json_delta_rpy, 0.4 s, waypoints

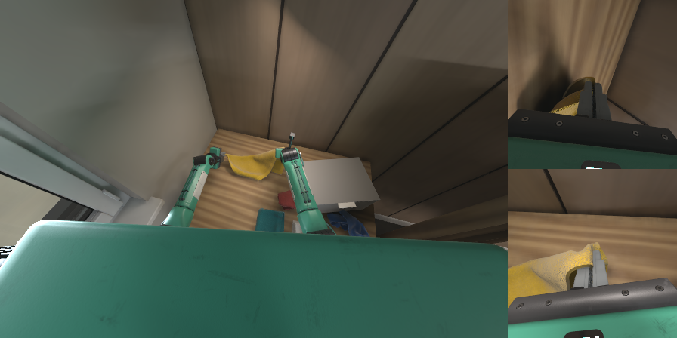R 720 -135 951, 71 -2 -70, 1 -100 3, 3. L 713 216 900, 72 -24 -65, 64 -11 76, 2. Base. Head 3 58. Camera 125 4 1702, 53 3 -85, 5 -100 0

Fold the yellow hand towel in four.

{"right": {"position": {"x": 20.7, "y": 27.0, "z": -38.5}, "rotation": {"roll": 2.9, "pitch": 3.0, "yaw": -1.7}, "grip": 0.01}, "left": {"position": {"x": 13.0, "y": -1.7, "z": -21.0}, "rotation": {"roll": 0.6, "pitch": 0.8, "yaw": 0.0}, "grip": 0.00}, "head": {"pan": -0.2, "tilt": 0.0}}
